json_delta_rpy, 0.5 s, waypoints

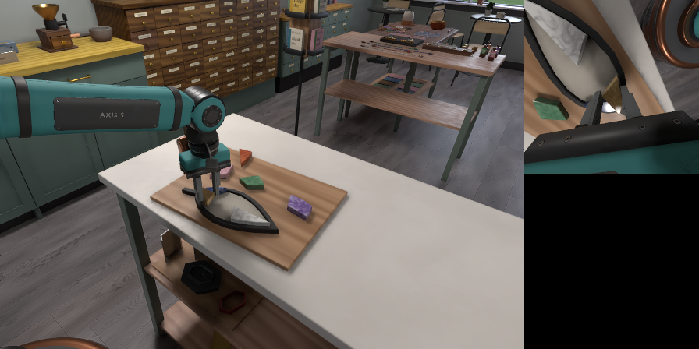R 594 -89 916, 0 0 -100, -95 30 0, 33. Camera 168 -626 1427, 63 54 -56, 66 -75 2

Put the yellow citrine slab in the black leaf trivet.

{"arm": {"position": {"x": -0.1, "y": 0.2, "z": -14.3}, "rotation": {"roll": -0.5, "pitch": -0.2, "yaw": 0.0}, "grip": 0.25}}
